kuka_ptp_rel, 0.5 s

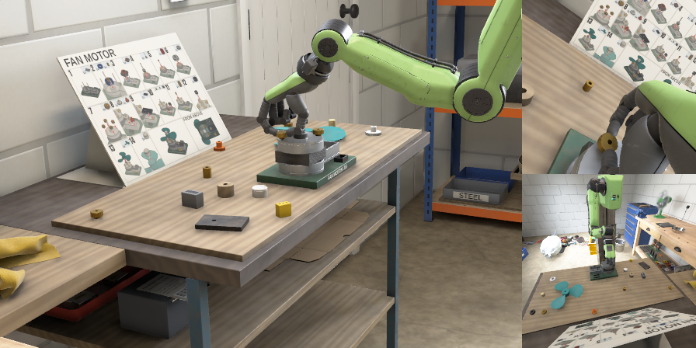R joints 15 12 100 -80 20, 558 -256 101, 0 0 -100, 95 -33 0, 6, tips 15 32 107, 20 63 109, 6 44 70, -10 42 62. Torso joints 790. Base. Camera 186 1241 491, 26 -92 -29, -96 -26 -4

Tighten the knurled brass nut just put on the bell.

PTP_REL {A1 -0.07, A2 0.00, A3 0.17, A4 -0.06, A5 0.01}
GRIP(12.3)
SET_thumb({thumb_x -0.2, thumb_y -8.3, thumb_z 1.7})
SET_index({index_x -1.1, index_y 10.4, index_z 2.2})
